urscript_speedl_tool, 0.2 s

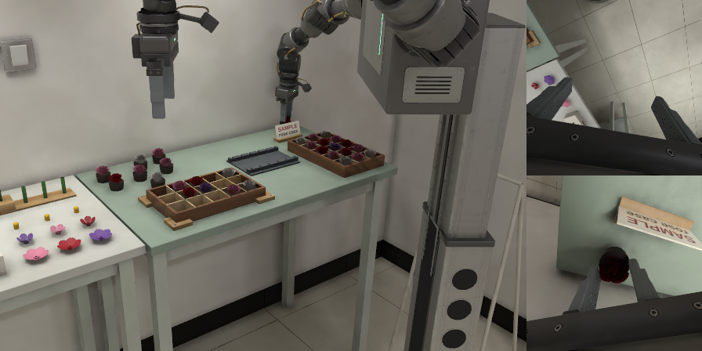R 93 676 2094, -5 100 2, -41 0 -91, 40. L -171 285 967, 0 100 0, 2 0 -100, 110. Base. Camera 738, 0 40 92, 100 -1 0

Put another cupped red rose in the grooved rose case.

speedl(in_tool([0.000, 0.075, -0.185, 0.00, 0.00, -0.17]), a=5) # right
rq_move(167) # right
speedl(in_tool([0.000, 0.000, 0.000, 0.00, 0.00, 0.00]), a=5) # left
rq_move(0) # left
set_base([0.000, 0.000, 0.00])
